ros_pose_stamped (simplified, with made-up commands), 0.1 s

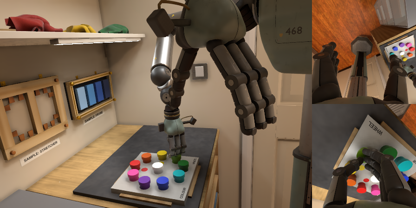R 229 -424 939, 0 -1 -100, 32 95 -1, 0, tips 0 -10 144, 23 5 146, 0 7 146, -23 7 146. L 486 -25 1263, 0 0 -100, 0 -100 0, 126, tips 0 76 145, 23 -74 147, 0 -74 147, -23 -74 147. Base. Camera 724 174 1357, -56 -79 -27, -80 60 -9
right_pose: {position: {x: 0.2292, y: -0.4238, z: 0.9392}, orientation: {x: -0.161, y: -0.987, z: 0.004, w: 0.001}}
right_gripper: {position: 0.0000}
right_thumb: {thumb_x: 0.0000, thumb_y: -0.0098, thumb_z: 0.1443}
right_index: {index_x: 0.0230, index_y: 0.0054, index_z: 0.1462}
right_middle: {middle_x: 0.0000, middle_y: 0.0075, middle_z: 0.1460}
right_ring: {ring_x: -0.0230, ring_y: 0.0074, ring_z: 0.1465}
left_pose: {position: {x: 0.4865, y: -0.0251, z: 1.2631}, orientation: {x: -1.000, y: 0.000, z: 0.002, w: 0.001}}
left_gripper: {position: 0.1261}
left_thumb: {thumb_x: 0.0000, thumb_y: 0.0757, thumb_z: 0.1449}
left_index: {index_x: 0.0230, index_y: -0.0740, index_z: 0.1466}
left_middle: {middle_x: 0.0000, middle_y: -0.0740, middle_z: 0.1466}
left_ring: {ring_x: -0.0230, ring_y: -0.0740, ring_z: 0.1466}
base: {forward: 0.0000, left: 0.0000, turn_left: 0.000}

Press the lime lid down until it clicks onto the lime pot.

right_pose: {position: {x: 0.2289, y: -0.4241, z: 0.9365}, orientation: {x: -0.160, y: -0.987, z: 0.003, w: -0.001}}
right_gripper: {position: 0.0001}
right_thumb: {thumb_x: 0.0000, thumb_y: -0.0096, thumb_z: 0.1445}
right_index: {index_x: 0.0230, index_y: 0.0104, index_z: 0.1472}
right_middle: {middle_x: 0.0000, middle_y: 0.0078, middle_z: 0.1464}
right_ring: {ring_x: -0.0230, ring_y: 0.0071, ring_z: 0.1462}
left_pose: {position: {x: 0.4854, y: -0.0239, z: 1.2638}, orientation: {x: -1.000, y: 0.000, z: 0.001, w: 0.001}}
base: {forward: -0.0001, left: 0.0000, turn_left: 0.000}
